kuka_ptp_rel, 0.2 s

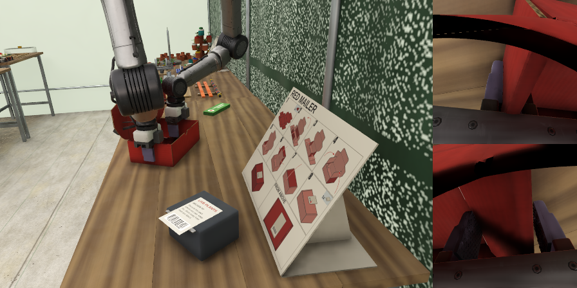R joints 16 31 -85 102 19 -72 61, 196 -101 841, 0 1 -100, 32 -95 -1, 65. L joints -27 14 -37 103 -6 -74 59, 125 107 829, 0 0 -100, 33 -94 0, 9. Torso joints 605. Base. Camera -653 741 1277, 57 -72 -39, -80 -60 -4

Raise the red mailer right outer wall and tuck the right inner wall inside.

R: PTP_REL {A1 -0.02, A2 -0.05, A3 0.02, A4 -0.27, A5 0.01, A6 0.21, A7 -0.09}
R: GRIP(64.4)
L: GRIP(0.0)
